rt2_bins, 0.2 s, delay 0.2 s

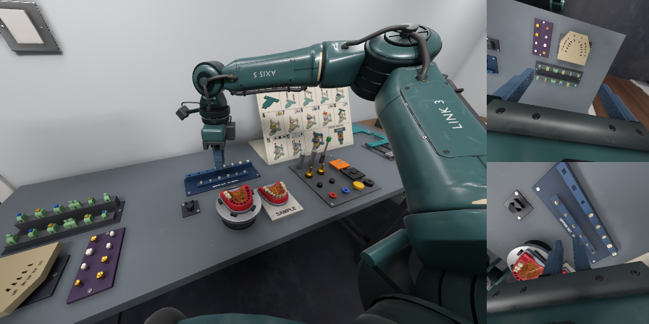R 473 -118 87, -1 1 -100, 91 -42 -1, 17. L 380 268 257, 0 0 -100, 0 100 0, 110. Base. Head -23 35. Camera 110 -34 346, 75 -32 -57, -39 -92 0

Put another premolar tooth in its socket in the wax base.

0 135 127 117 127 128 140 214 128 128 128 128 128 128 0 128 128 128 128 128
